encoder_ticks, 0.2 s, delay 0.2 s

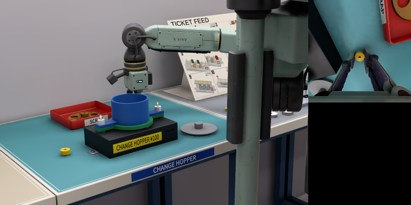R joints 32 94 -84 104 -85 95 -16, 693 174 21, 1 0 -100, 100 -2 1, 24. Torso joints 605. Base. Camera -683 594 479, 91 -31 -28, -34 -94 -3
2407,3119,1091,3227,1083,3125,1862,24,605,0,0,2048

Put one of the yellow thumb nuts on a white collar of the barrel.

2406,3126,1099,3225,1091,3131,1856,0,605,0,0,2048
